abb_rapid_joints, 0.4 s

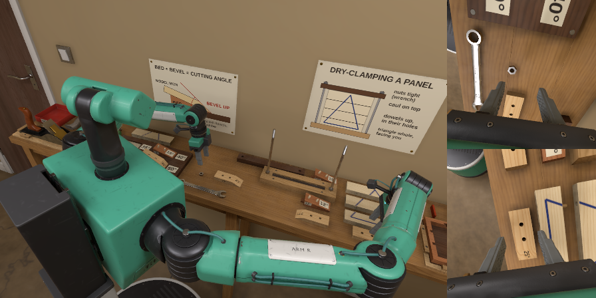R joints 93 57 -97 62 -75 89 -107, 661 -523 78, -8 20 -98, 93 37 0, 54. L joints 74 44 -73 120 83 -93 5, 498 145 79, 4 -13 -99, 93 37 -1, 54. Torso joints 598. Base. Camera -155 -550 885, 59 52 -62, 68 -74 2
T_ROB_R: MoveAbsJ [92.9,57.3,-97.4,62.5,-74.5,89.5,-107.4], vmax, fine, tool0;
T_ROB_R: g_MoveTo 53.8;
T_ROB_L: MoveAbsJ [74.2,44.2,-73.0,119.5,82.9,-92.5,4.6], vmax, fine, tool0;
T_ROB_L: g_MoveTo 54.0;
Set_torso [597.8];
Set_base [0.0,0.0,0.0];

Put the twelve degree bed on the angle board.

T_ROB_L: MoveAbsJ [74.9,31.0,-73.7,111.1,79.4,-90.6,9.0], vmax, fine, tool0;
